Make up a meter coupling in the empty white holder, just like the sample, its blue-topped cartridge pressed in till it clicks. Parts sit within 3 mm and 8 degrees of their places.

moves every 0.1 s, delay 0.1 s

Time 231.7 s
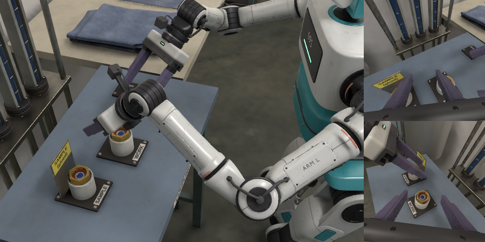C544 R466687468441568457441500581090e538681552 L444692446445571544562499578062e536678378

hold
hold
hold
hold
hold
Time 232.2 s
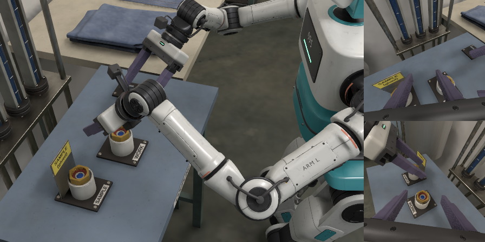C544 R466688467441568457441500581090e538681552 L444692446445571544562500578062e536678378

hold
hold
hold
hold
hold
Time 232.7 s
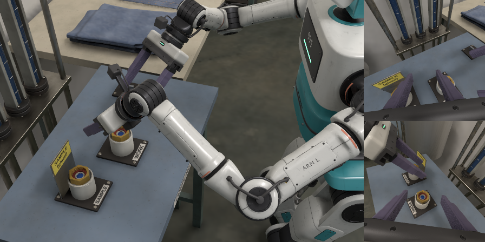C544 R466688467441568457441500581090e538681552 L444692446445571544562500578062e536678378

done
